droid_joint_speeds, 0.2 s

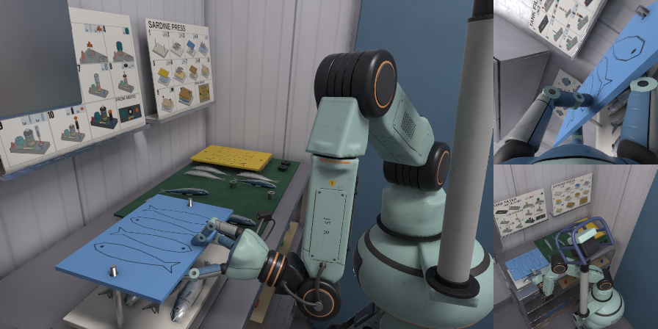R joints -64 48 120 -123 107 -10, 384 386 1062, 96 5 27, 27 4 -96, 111, tips 0 20 121, 72 46 146, -71 48 145. Torso joints 280. Base. Camera 123 815 1381, 31 -88 -36, -94 -35 4

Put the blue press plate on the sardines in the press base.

[0.01, 0.05, -0.01, 0.00, 0.02, 0.04, 0.24, 0.000, 0.000, 0.000, 0.000, 0.000, 0.000, 0.000, 0.000, 0.000, 0.000, 0.000, 0.000, 0.00]
